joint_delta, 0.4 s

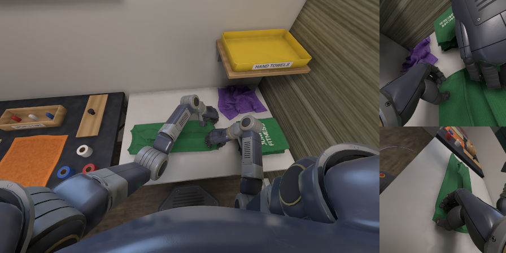R joints 32 0 -17 97 37 -98 -90, 353 -166 819, 1 0 -100, 17 99 0, 27, tips 15 26 125, 21 67 126, 4 68 125, -12 69 121, -28 69 109. L joints -33 42 2 43 30 -61 -58, 496 -167 818, 0 -1 -100, -18 98 -1, 28, tips 15 -25 124, 21 -68 125, 4 -67 125, -13 -68 121, -28 -70 109. Torso joints 652. Base. Head -6 60. Camera 98 -8 1496, 50 -5 -87, -11 -99 0

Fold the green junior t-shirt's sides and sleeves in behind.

R495499495496501508506482t500510500i500490500m500492500r500493500l501492500 L504493500508499494498488t500493500i500506500m500506500r500508500l501509500 B500500500
